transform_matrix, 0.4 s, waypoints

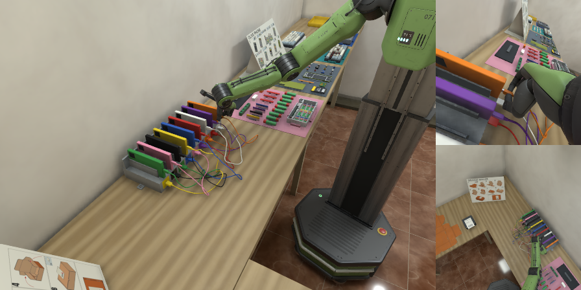R 399 -557 81, 10 -23 -97, -97 -26 -4, 0, tips 18 37 107, 19 55 107, 7 45 63, -10 43 56. Base. Camera 1155 194 789, -54 -56 -63, -70 71 -2
matrix: 0.242 -0.965 0.098 0.399 -0.939 -0.258 -0.225 -0.557 0.243 -0.038 -0.969 0.081; gripper: 0.000; thumb: 0.018 0.037 0.107; index: 0.019 0.055 0.107; middle: 0.007 0.045 0.063; ring: -0.010 0.043 0.056
base: 0.000 0.000 0.000

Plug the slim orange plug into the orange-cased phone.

matrix: 0.294 -0.947 0.132 0.398 -0.918 -0.318 -0.237 -0.560 0.267 -0.051 -0.962 0.078; thumb: 0.020 0.052 0.098; index: 0.022 0.042 0.099; ring: -0.010 0.043 0.055
